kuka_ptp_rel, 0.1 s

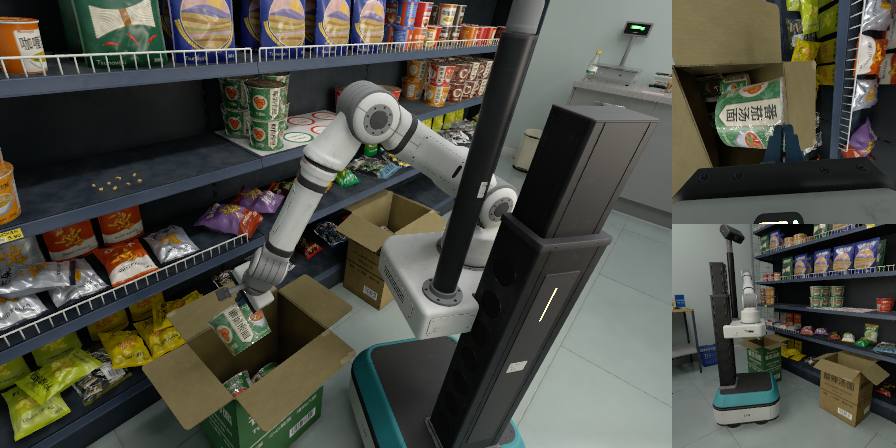R joints -95 53 103 -76 31 42, 120 589 641, 47 28 -83, 71 45 55, 3. Torso joints 366. Base. Camera -624 585 1330, 81 -25 -52, -25 -96 8

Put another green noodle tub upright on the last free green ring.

PTP_REL {A1 0.37, A2 -2.52, A3 2.02, A4 -2.58, A5 1.11, A6 1.79}
GRIP(0.0)
